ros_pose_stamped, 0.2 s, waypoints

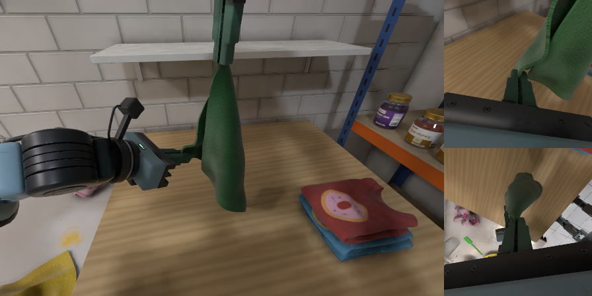R 528 -62 1212, 11 10 -99, -75 -65 -14, 2. L 564 18 1010, 59 -66 -46, -79 -59 -15, 3. Base. Head -9 34. Camera 223 -13 1259, 82 -12 -57, -15 -99 0
right_pose: {position: {x: 0.5284, y: -0.0619, z: 1.2124}, orientation: {x: -0.907, y: 0.415, z: -0.028, w: 0.066}}
right_gripper: {position: 0.0024}
left_pose: {position: {x: 0.5640, y: 0.0180, z: 1.0100}, orientation: {x: 0.746, y: -0.417, z: 0.490, w: 0.172}}
left_gripper: {position: 0.0032}
base: {forward: 0.0000, left: 0.0000, turn_left: 0.000}
head: {pan: -0.151, tilt: 0.601}

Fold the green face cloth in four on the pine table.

right_pose: {position: {x: 0.5259, y: -0.0648, z: 1.2125}, orientation: {x: -0.933, y: 0.352, z: -0.027, w: 0.074}}
right_gripper: {position: 0.0000}
left_pose: {position: {x: 0.5611, y: 0.0242, z: 1.0151}, orientation: {x: 0.752, y: -0.433, z: 0.470, w: 0.163}}
left_gripper: {position: 0.0048}
base: {forward: 0.0000, left: -0.0001, turn_left: 0.000}
head: {pan: -0.153, tilt: 0.601}
